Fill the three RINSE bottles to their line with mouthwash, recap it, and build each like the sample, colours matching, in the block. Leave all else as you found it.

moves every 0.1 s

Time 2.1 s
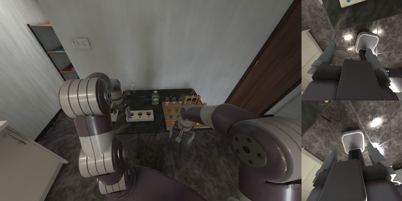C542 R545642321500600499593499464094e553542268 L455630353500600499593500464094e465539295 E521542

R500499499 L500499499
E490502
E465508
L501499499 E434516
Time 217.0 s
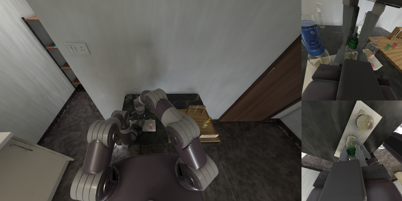C549 R483692362500600500555500416025e508583322 L483699364541519589591499458039e461620321 E494549

R500500499500555500500
R500500499500554501500
R500500499500554501500
R500500499500555500500
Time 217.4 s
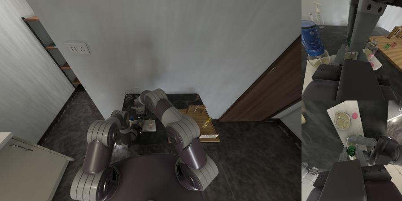C549 R483692362500600500477500403026e508583322 L484699364542519589590500457039e460620321 E494549

R500500499500553500500
R501500499500534501500
R501500499
R501500499500503500500
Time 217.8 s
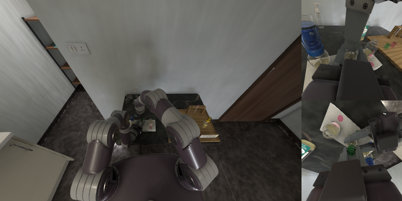C549 R483692362500600500434500425025e508583322 L484699364543519588590501456039e460620321 E494549

hold
hold
R501500499500502500515
hold
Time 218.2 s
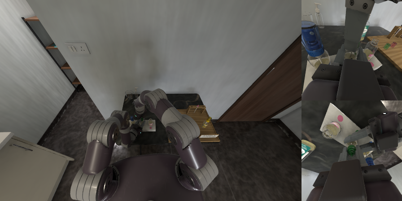C549 R483692362500600500434500425039e508583322 L484699364542519589590500457039e460620321 E494549

hold
hold
R500498499
R500492499
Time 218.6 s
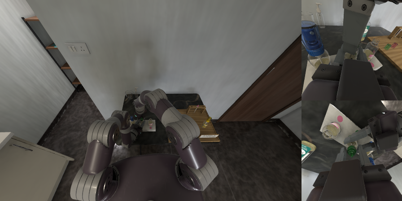C549 R483692362500600500433500426040e508583322 L484699364541519589591500458039e461620321 E494549

R501485499
R501477499
R502473498500499500496
R511474497500493500500
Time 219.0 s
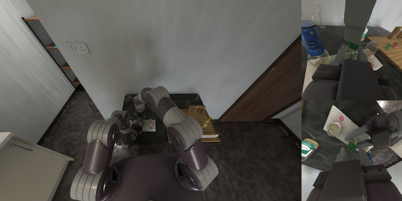C549 R483683361500600501433500425036e510576320 L484699364541519589591500458039e461620321 E494549

R523479495500486499500
R535492492500478499500
R545505490500471499500
R550510489500468500500
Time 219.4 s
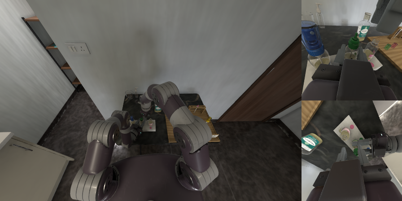C549 R497679359500600501460501408036e518569318 L484699364541519589591500458039e461620321 E494549

R551510489500468499500
R551510489500468499500
R550510489500468499500
R550511489500468499500
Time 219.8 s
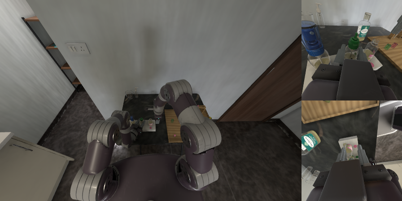C549 R519684354499600501507501400036e529567319 L483699364541519589591500458039e461620321 E494549

R550511488500468498500
R551510489500469498500
R551510489500470499500
R550511489500471499500
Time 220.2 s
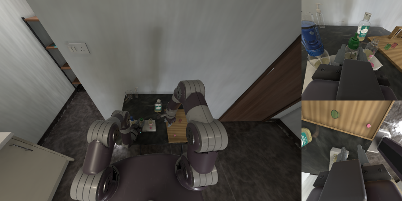C549 R540689349499600500552501414036e542568321 L483699364541519589591500458039e460620321 E494549

R550511489500471498500
R551510489500472498500
R551510488500472499500
R550510488500473499500
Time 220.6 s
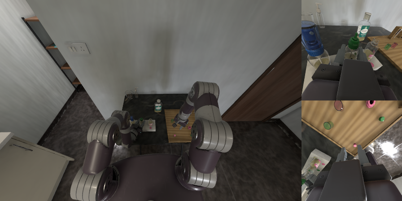C549 R559693345499600500580501439036e557571321 L483699364541519589591500458039e460620321 E494549

R550510489500473498500
R551511489500472498500
R550511489500473498500
R547514489500475498500
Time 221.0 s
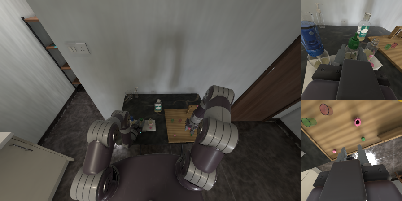C549 R583699340499600500598501482036e573576319 L483699364541519589591500458039e460620321 E494549

R540517491500478498500
R525522494500487499500
R510524497500495499500
R501516499
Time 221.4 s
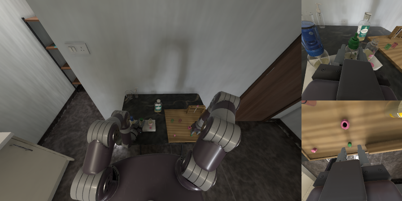C549 R594708337499600500600501503036e582585319 L483699364541519589591501458039e460620321 E494549

R499505500
hold
hold
hold
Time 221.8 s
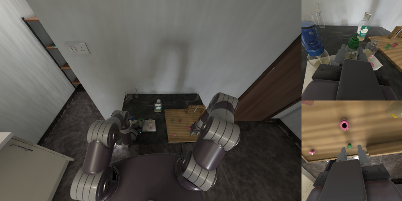C549 R594710338500600500600500503036e582586319 L483699364541519589591500458039e460620321 E494549

hold
hold
R499499499
hold
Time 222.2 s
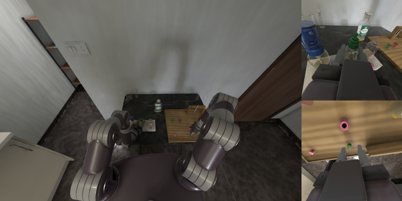C549 R594710338500600500600500503036e582586319 L483699364541519589591500458039e460620321 E494549

hold
R495507499
R492516499
R493519499
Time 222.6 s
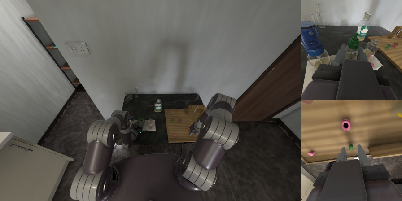C549 R593713338500600500600500503036e582589321 L483699364541519589591500458039e460620321 E494549

R497516499
R499509499
hold
R499499499
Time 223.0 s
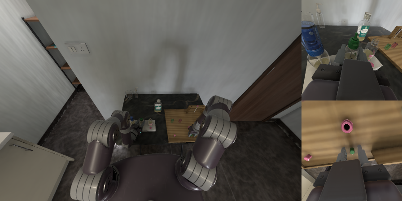C549 R592718338500600500600500503036e582593322 L483699364541519589591501458039e460620321 E494549

R499499499500500500464
hold
hold
hold
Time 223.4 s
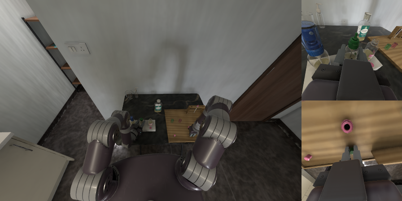C549 R592718338500600500600500503014e582594322 L483699364541519589591500458039e460620321 E494549

hold
hold
R499484499
R498470499
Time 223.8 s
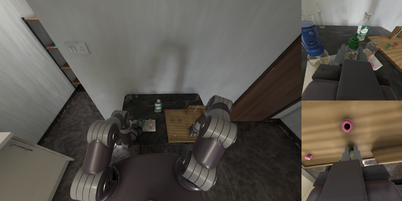C549 R592716338500600500600500503014e581591321 L483699364541519589591500458039e460620321 E494549

R489465501500499500500
R477467504500497500500
R464473507500495500500
R455480509500494501500
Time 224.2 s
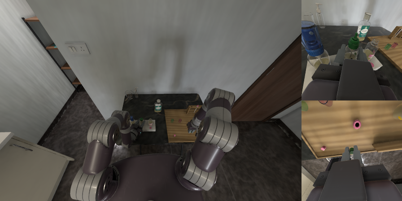C549 R583702340501600501600499507014e573579320 L483699364541519589591501458039e460620321 E494549

R451484510500493501500
R450484510500493501500
R450484509500493501500
R450484509499493501500
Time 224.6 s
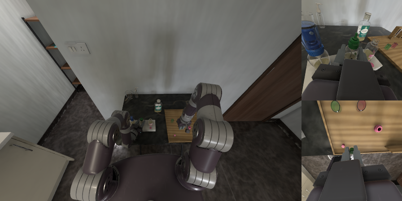C549 R563695344501600501598499517014e557572322 L483699364541519589591500458039e460620321 E494549

R449484510499493501500
R449484510500493501500
R450484509500493501500
R450484509500493502500
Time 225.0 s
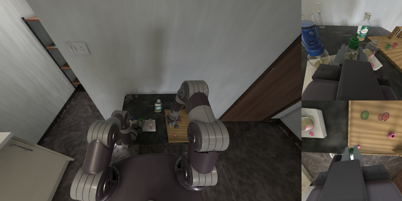C549 R542689349502600500596498527014e542568320 L483699364541519589591500458039e461620321 E494549

R450483509500493502500
R450484509500493501500
R450484509500493501500
R450484510500493501500
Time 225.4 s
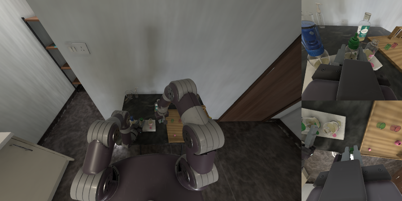C549 R521682353501600500593499537014e530565318 L483699364541519589591500458039e461620321 E494549

R450484509500493501500
R451484509500493501500
R451484509500492501500
R451484509500493501500
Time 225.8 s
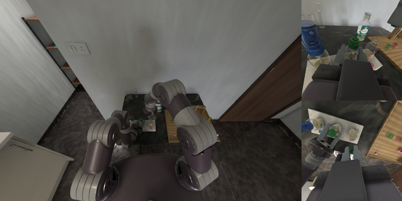C549 R502676357501600500589499546014e519566316 L483699364541519589591500458039e461620321 E494549

R453487509500494501500
R458493508500494501500
R473507504500496501500
R489518501
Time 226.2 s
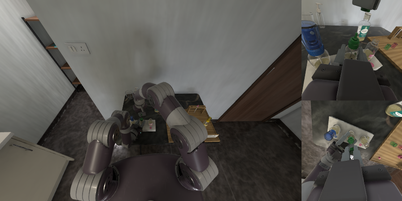C549 R483674361501600500584499554014e511571317 L484699364541519589591500458039e461620321 E494549

R498514500
hold
hold
hold
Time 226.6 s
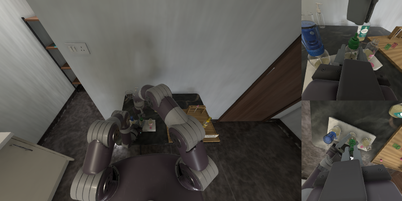C549 R482677361500600500584500554014e510573318 L483699364541519589591500458039e461620321 E494549

hold
hold
hold
hold
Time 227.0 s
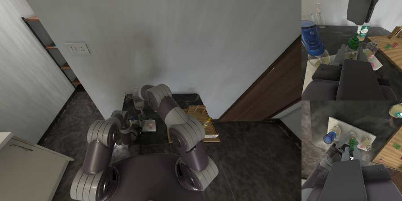C549 R482677361500600500584500554014e510573318 L484699364541519589591500458039e461620321 E494549

hold
R501500499
hold
hold
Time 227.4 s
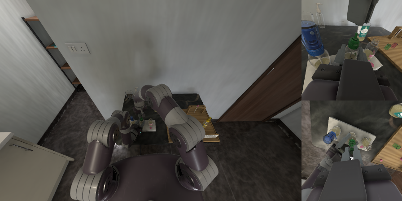C549 R483678361500600500584500554014e510573318 L484699364541519589591500458039e461620321 E494549

R501499499
hold
R501500499
R501506499
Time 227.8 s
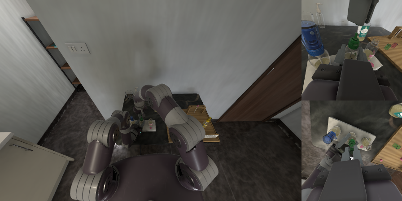C549 R483678361500600500584500554014e510573318 L483699364541519589591500458039e461620321 E494549

R502512499
R502511500
R501507500
R500507499
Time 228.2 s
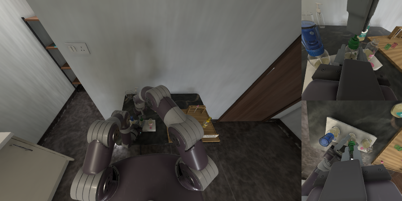C549 R483682362500600500584500554014e510576320 L484699364541519589591500458039e461620321 E494549

R501509498
R501508498
hold
hold
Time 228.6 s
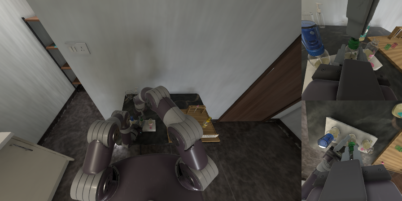C549 R483684362500600501584500554014e509577320 L483699364541519589591500458039e461620321 E494549

R501500498
R501497498
hold
R501497499
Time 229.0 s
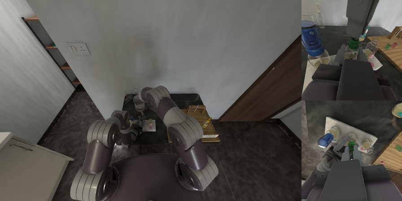C549 R483684361500600500584500554014e510577320 L484699364541519589591500458039e461620321 E494549

hold
hold
hold
R501499499
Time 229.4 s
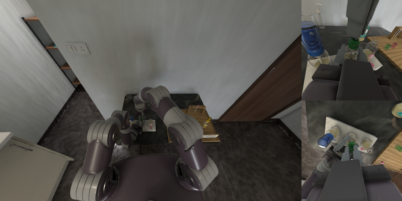C549 R483684362500600500584500554014e510577320 L484698364541519589591500458039e461620321 E494549

R501501499500499499522
hold
hold
R500499499
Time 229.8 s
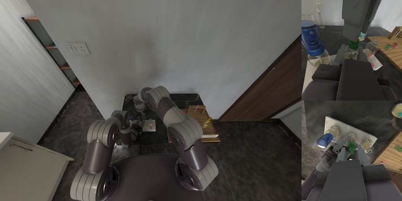C549 R483684362501600500584499555036e509577320 L484699364541519589591500458039e461620321 E494549

R500497499
R500482499
R502468499500501500512
R510470500500503500500
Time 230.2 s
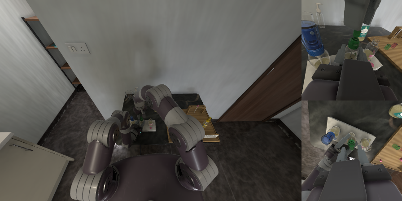C549 R483679361500600500584499554036e511573318 L484699364541519589591500458039e461620321 E494549

R520481502499505500500
R533497504499508500500
R543511505500511500500
R546517506500512500500
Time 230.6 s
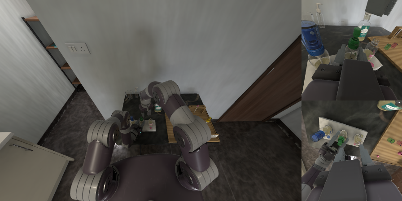C549 R496675363500600500590500544048e518569319 L483699364541519589591500458039e461620321 E494549

R546517506500512500500
R546517505500512499500
R547517505501512499500
R547517505501512499500
